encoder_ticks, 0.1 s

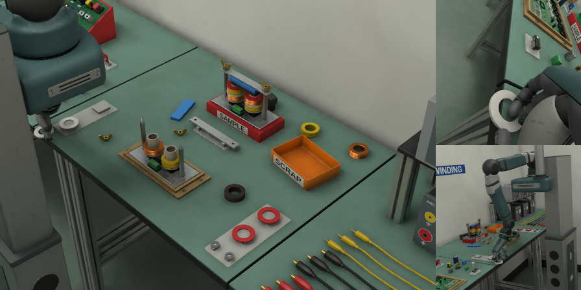R joints -70 88 113 -53 0, 163 333 0, -2 -8 -100, 33 94 -8, 11, tips 18 28 107, 17 66 108, 6 44 74. Torso joints 903. Base. Camera -419 -1095 1136, 50 60 -62, 76 -65 -1
1247,3046,3331,1448,2043,11,18,28,107,17,66,108,6,44,74,903,0,0,2048

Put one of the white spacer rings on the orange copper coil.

1257,3051,3326,1450,2046,11,18,28,107,17,65,108,6,43,73,903,0,0,2048
